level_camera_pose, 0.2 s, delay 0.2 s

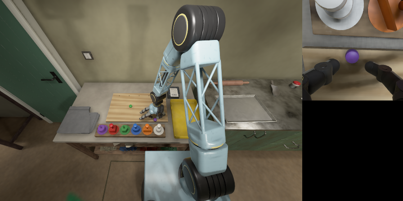R 37 848 497, -3 100 -1, -100 -3 1, 44, tips 0 -35 175, 30 125 157, 0 32 178, -30 124 157. Base. Camera 924, 0 78 62, 100 0 0
R509712374497600499400497501044t500500500i500500500m500500500r500500500 B500500500

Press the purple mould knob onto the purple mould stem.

R509716374497600499400497501040t500501500m500498500
